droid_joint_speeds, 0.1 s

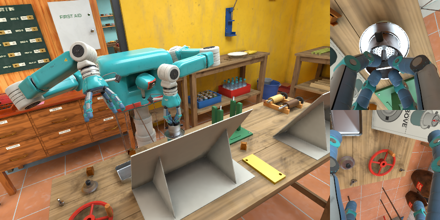R joints 72 69 -35 119 79 -102 99, 474 -280 1094, 47 0 -88, 69 -62 37, 126, tips 0 -73 123, 72 0 123, 0 72 123, -72 0 123. L joints 95 25 -75 85 -85 89 -84, 441 2 953, -1 1 -100, -96 -28 1, 17, tips 0 15 123, 16 0 123, 0 -15 123, -16 0 123. Torso joints 409. Base. Camera 1095 -339 1358, -82 38 -43, 47 88 -11

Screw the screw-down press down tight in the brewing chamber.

[0.00, 0.01, 0.00, 0.01, 0.00, 0.00, 0.00, 0.00, 0.000, 0.000, 0.000, 0.000, 0.000, 0.000, 0.000, 0.000, 0.000, 0.000, 0.000, 0.000, 0.02, -0.01, -0.02, 0.02, -0.01, 0.01, 0.20, 0.90, 0.000, -0.011, 0.000, -0.011, 0.000, 0.000, 0.000, 0.000, 0.000, 0.012, 0.000, 0.000, 0.000, 0.000, 0.000, 0.00]
